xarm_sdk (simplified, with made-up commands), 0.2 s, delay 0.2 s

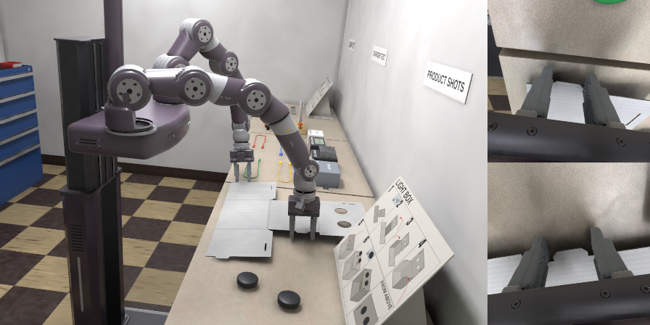R 549 -30 25, 6 0 -100, -100 -1 -6, 53. L 314 380 26, 13 -23 -96, 99 1 13, 39. Base. Camera 454 -1194 651, -9 94 -33, 99 11 7
right.set_servo_cartesian([549.1, -29.9, 25.2, -176.5, 0.1, -89.6])
right.set_gripper_position(477)
left.set_servo_cartesian([313.9, 380.1, 26.0, 172.1, 13.3, 88.7])
left.set_gripper_position(352)
base.move(0.0, 0.0, 0.0)

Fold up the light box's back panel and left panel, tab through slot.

right.set_servo_cartesian([549.2, -29.4, 25.2, -176.4, 0.1, -89.6])
right.set_gripper_position(396)
left.set_servo_cartesian([314.3, 379.3, 25.9, 171.9, 13.5, 88.6])
left.set_gripper_position(318)
base.move(-0.1, -0.2, 0.0)
